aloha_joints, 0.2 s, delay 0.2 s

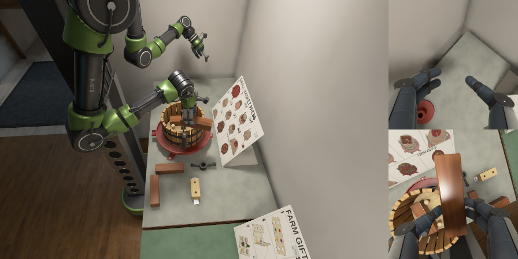R joints -29 -31 133 18 -72 135, 283 -98 266, 9 -15 -98, -33 -94 11, 35, tips 0 -26 144, 12 26 147, -12 26 146. L joints 49 -14 113 45 -87 69, 389 440 241, 35 25 -90, 58 -81 0, 45, tips 0 31 145, 12 -30 147, -12 -30 146. Torso joints 816. Base. Camera 235 -713 950, 6 63 -78, 100 -8 1
[0.860, -0.241, 1.976, 0.778, -1.521, 1.213, 0.35, 0.000, 0.031, 0.145, 0.012, -0.030, 0.147, -0.012, -0.030, 0.146, -0.513, -0.543, 2.328, 0.306, -1.262, 2.356, 0.28, 0.000, -0.026, 0.144, 0.012, 0.026, 0.147, -0.012, 0.026, 0.146, 0.816, 0.000, 0.000, 0.000]

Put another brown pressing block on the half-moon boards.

[0.860, -0.241, 1.976, 0.778, -1.521, 1.213, 0.35, 0.000, 0.031, 0.145, 0.012, -0.030, 0.146, -0.012, -0.031, 0.146, -0.866, -0.589, 2.283, 0.292, -1.158, 2.369, 0.17, 0.000, 0.006, 0.129, 0.012, -0.002, 0.137, -0.012, 0.000, 0.136, 0.816, 0.000, 0.000, 0.000]
